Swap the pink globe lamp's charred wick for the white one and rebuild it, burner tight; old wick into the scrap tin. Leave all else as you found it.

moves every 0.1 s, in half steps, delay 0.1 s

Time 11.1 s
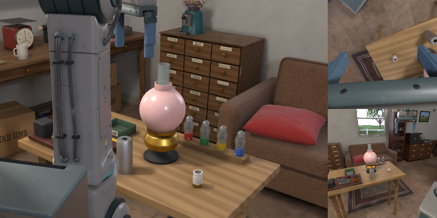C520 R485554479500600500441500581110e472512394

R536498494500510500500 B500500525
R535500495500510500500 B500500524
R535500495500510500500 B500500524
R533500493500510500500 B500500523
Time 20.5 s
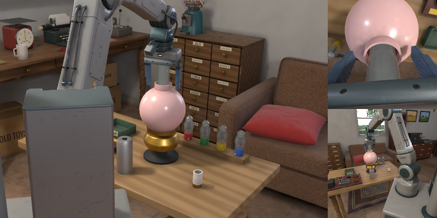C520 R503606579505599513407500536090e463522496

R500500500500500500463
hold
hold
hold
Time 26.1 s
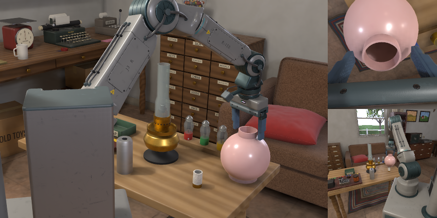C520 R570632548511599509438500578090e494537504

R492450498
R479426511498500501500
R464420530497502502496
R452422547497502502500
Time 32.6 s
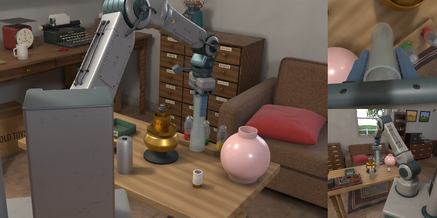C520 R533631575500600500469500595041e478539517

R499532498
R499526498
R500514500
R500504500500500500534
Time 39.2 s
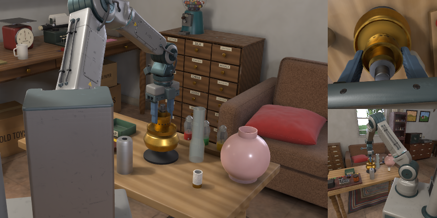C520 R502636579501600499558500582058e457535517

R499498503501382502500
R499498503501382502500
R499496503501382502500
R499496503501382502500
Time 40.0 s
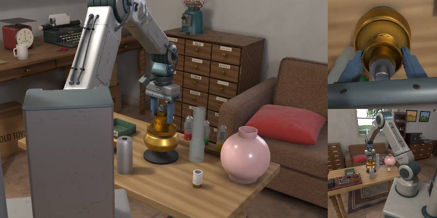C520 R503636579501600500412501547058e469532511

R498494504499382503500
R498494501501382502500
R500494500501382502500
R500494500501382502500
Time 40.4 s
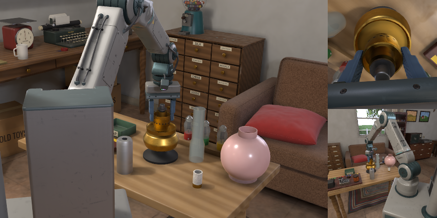C520 R502636579501600500407501464058e475532509

R500494500501382502500
R500492500501382502500
R500492500501382502500
R500492500501382502500
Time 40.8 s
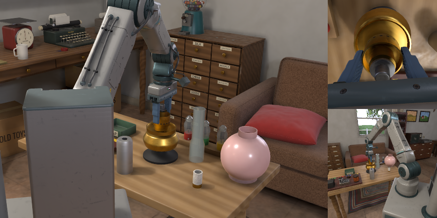C520 R502636579500600500466500406058e482532506

R500492500500382500500
R500490500500382500500
R500490500501382502500
R499490498501382502500
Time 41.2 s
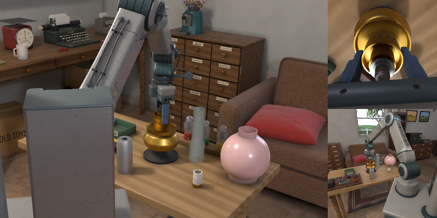C520 R502636580500600500548500412058e488534504

R499490498501382502500
R497490499503390501500
R499490498503430501500
hold
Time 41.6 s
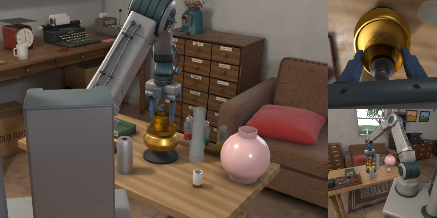C520 R502636579500600499594500466058e494535503

R500490500501496502500
hold
hold
hold
R499490498502500499514
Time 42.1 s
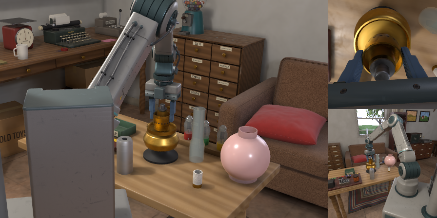C520 R502636579500600499595500468058e494536503

hold
hold
hold
R500504500499526503500
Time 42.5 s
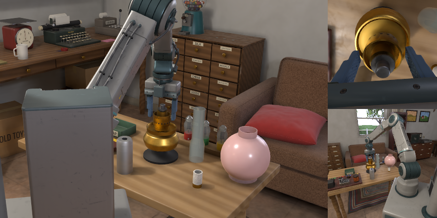C520 R502635579501600500595499468072e493535502

R499502498498572501500
R500500500498604501500
R498500501498616501500
R500500500500618500500
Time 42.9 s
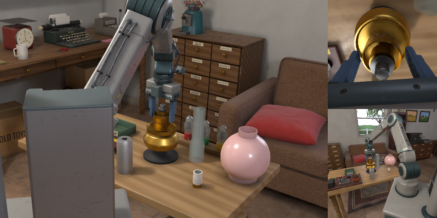C520 R502635579500600500565500424072e489534504

R500500500499618498500
R499500498498618501500
R500500500498618501500
R500500500498618501500
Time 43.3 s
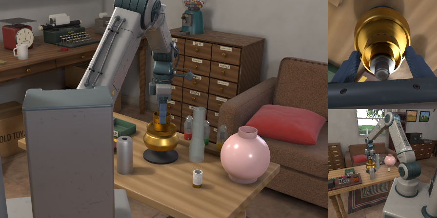C520 R502635579499600500485500401072e482532506

R500500500499618498500
R500500500499618498500
R500500500498618501500
R500500500498618501500
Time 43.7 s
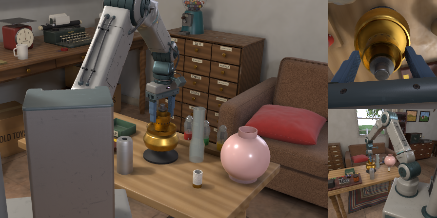C520 R502635579500600500416500446072e476532508

R500502500498616501500
R500500500500616500500
R500500500500618500500
R499500498500618500500
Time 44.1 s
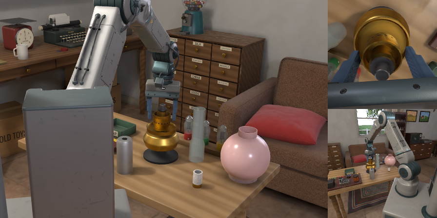C520 R502635579500600501404500528072e470532511

R499502498498618501500
R500500500498618501500
R500500500497618499500
R500500500497618499500
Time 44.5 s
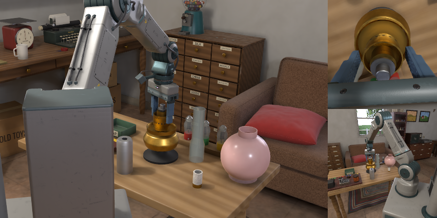C520 R502635579500600500458500591072e463533514

R500500500500618500500
R502500499500618500500
R502500499500618500500
R500500500499618498500
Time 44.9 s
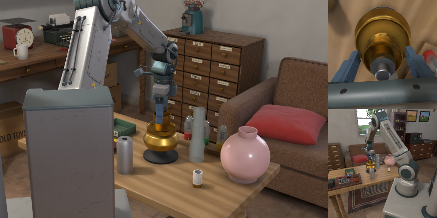C520 R502635579500600500540500591072e457534517

R500502500497618499500
R500502500500616500500
R500500500500616500500
R499500498500618500500
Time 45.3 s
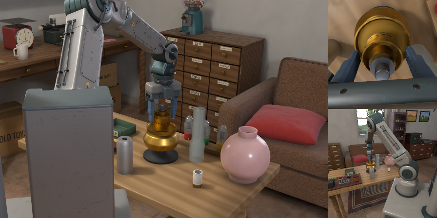C520 R502635579500600500595500530072e450537520

R500500500499618498500
R500502500497592499500
R500500500500548500500
R502500499500514500460
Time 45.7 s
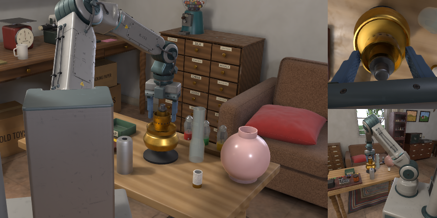C520 R502635579500600499591500459072e445541523

R500498500500500500460
R502500499500498500460
R502500499500500500490
R500500500500474500490
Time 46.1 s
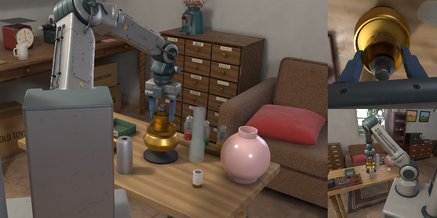C520 R502635579500600500591500458059e445541523

R500500500500428500490
R500500500500394500500
R500500500500384500500
R500500500501382502500
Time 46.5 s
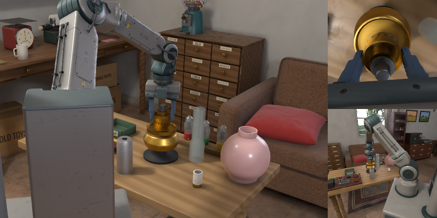C520 R502635579500600499599500510059e450537520

R500500500501382502500
R500500500501382502500
R498500501501382502500
R498500501501382502500
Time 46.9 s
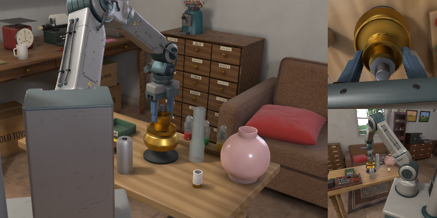C520 R502635579501600500558500581059e457535517

R497500499501382502500
R497500499501382502500
R497500499501382502500
R497500499501382502500
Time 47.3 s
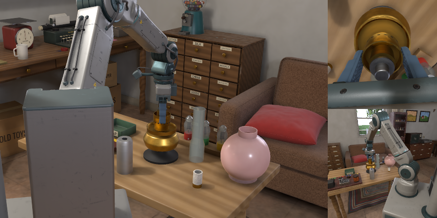C520 R503635580501600500477500597059e463533514

R497500499501382502500
R499500498501382502500
R498500497501382502500
R498500497501382502500
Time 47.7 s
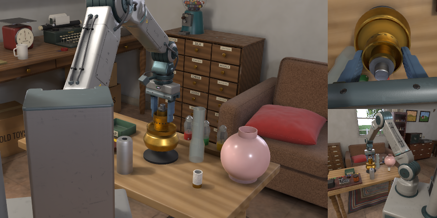C520 R502635580501600500411501546059e469532511

R498500497501382502500
R499500498499384503500
R499500498499384503500
R499500498501382502500
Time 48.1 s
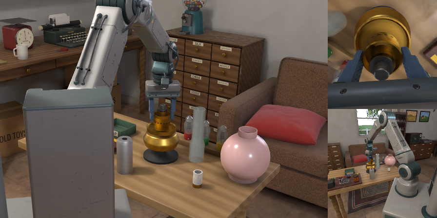C520 R502635580501600500407501464059e475532509

R499500498501382502500
R499500498501382502500
R499500498500382500500
R500500500500382500500
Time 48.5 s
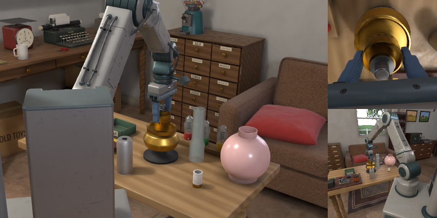C520 R502635579500600500465500406059e481532506

R500500500500382500500
R500500500500382500500
R500500500500382500500
R500500500501382502500
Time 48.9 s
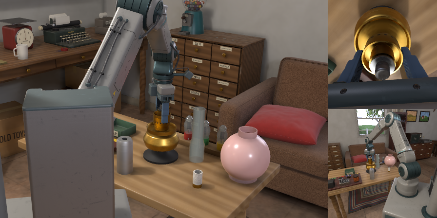C520 R502635579500600500548500412059e488533504

R500500500501382502500
R501500502502408499500
R501500502503454501500
hold
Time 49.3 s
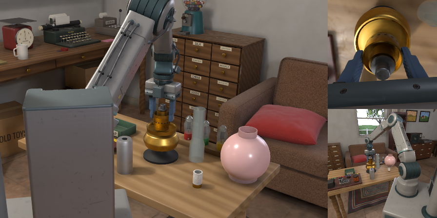C520 R502635579500600499594500466059e493535503

hold
R499500503501500502513
hold
hold
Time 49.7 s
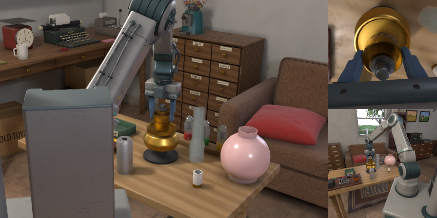C520 R502635579500600499595500468072e493535503

hold
R499500498500508500500
R500500500500548500500
R500500500500590500500
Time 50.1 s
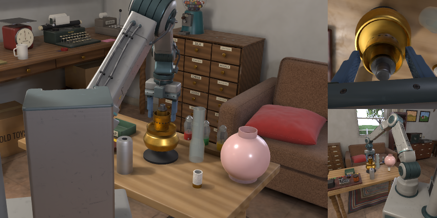C520 R502635579500600500593500462072e492535503

R500500500500612500500
R499500498498618501500
R500500500498618501500
R500500500497618499500
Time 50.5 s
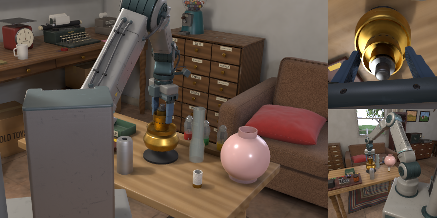C520 R502635579499600500537500407072e486533505

R500500500497618499500
R500500500500618500500
R500498500500618500500
R499498498498618501500
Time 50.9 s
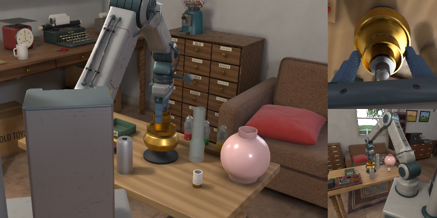C520 R502635579500600501455500411072e479532507

R500500500498618501500
R500502500497618499500
R500500500497618499500
R500500500500616500500
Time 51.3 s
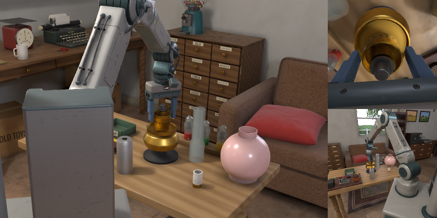C520 R502635579500600500403500476072e473532510

R500500500500616500500
R500500500500618500500
R500500500498618501500
R502500499498618501500e479504511
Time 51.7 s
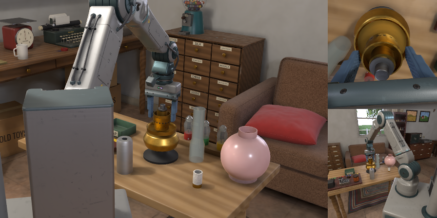C520 R502635580500600501418500557072e467532512

R500500500498618501500
R500500500499618498500
R499500498499618498500
R499500498500618500500
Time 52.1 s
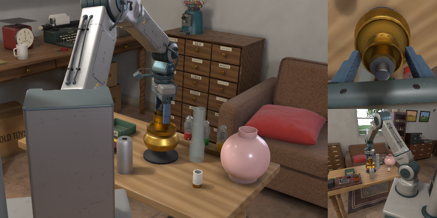C520 R502635579501600500488500599072e461533514

R502500499500618500500
R500500500498618501500
R500500500498618501500
R500500500499618498500
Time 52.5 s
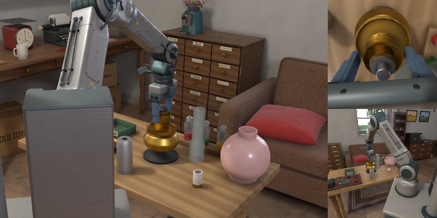C520 R502634579500600500567500574072e455535518

R500500500499618498500
R500500500500618500500
R502500499500618500500
R502500499500610500500
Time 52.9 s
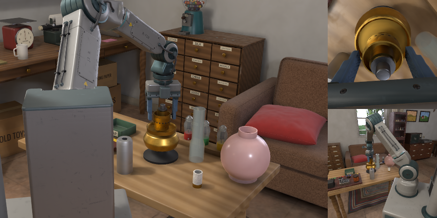C520 R502634579500600500600500498072e448538521

R500500500500570500500
R500500500500526500460
R500500500498504501460
R502500499499500498460
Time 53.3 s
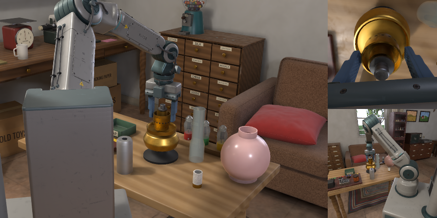C520 R502634579500600500591500457059e445540523

R502500499500498500490
R502500499500490500490
R500500500500452500490
R500500500500410500500
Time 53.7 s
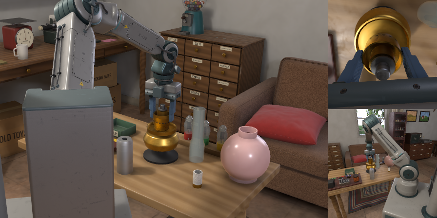C520 R502634579500600500593500463059e446539522

R500500500500388500500
R500500500500382500500
R500500500500382500500
R500498500501382502500
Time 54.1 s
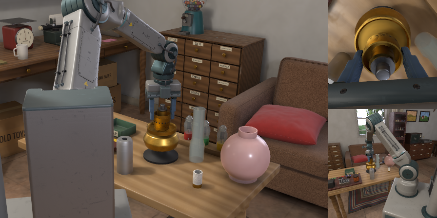C520 R502634579500600500591500541059e453536519

R500498500501382502500
R500498500501382502500
R500498500501382502500
R500498500501382502500
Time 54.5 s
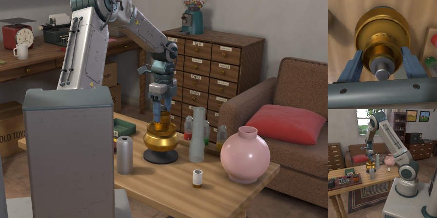C520 R502634579501600499530500596059e460534515

R499498498501382502500
R499498498501382502500
R497496499501382502500
R497496499501382502500
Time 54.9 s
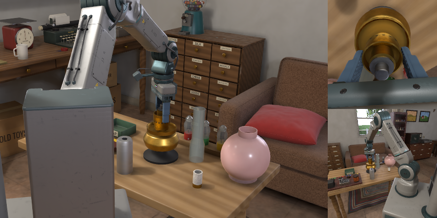C520 R502634579501600500447501585059e466532512

R499496498501382502500
R499496498501382502500
R499496498501382502500
R499496498501382502500
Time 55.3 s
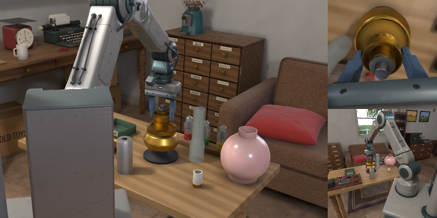C520 R502634579501600500401501516059e471531510

R499496498501382502500
R499496498501382502500
R499494498499382503500
R499494498499382503500
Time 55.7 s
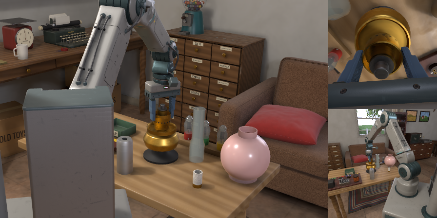C520 R502634579501600500423501437059e477531507

R499494498499382503500
R499494498501382502500
R500494500501382502500
R500494500500382500500
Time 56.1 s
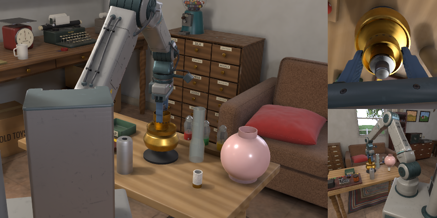C520 R502635579500600500497500400059e484532505

R500492500500382500500
R500492500500382500500
R500492500502382499500
R500492500503390501500
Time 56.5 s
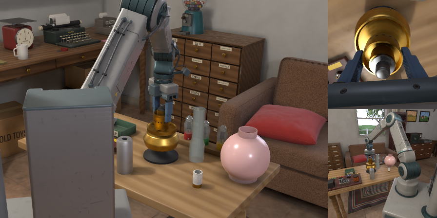C520 R502635579500600499573500432059e490534503

R500492500503430501500
R499498498500474500500
hold
hold
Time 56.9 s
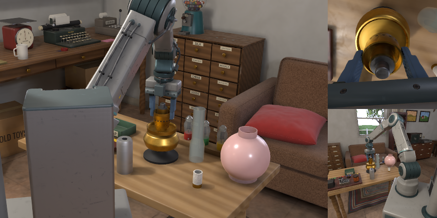C520 R502634579500600500595500467059e493534502

R500500500500500500500
hold
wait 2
R500476500
R500450500
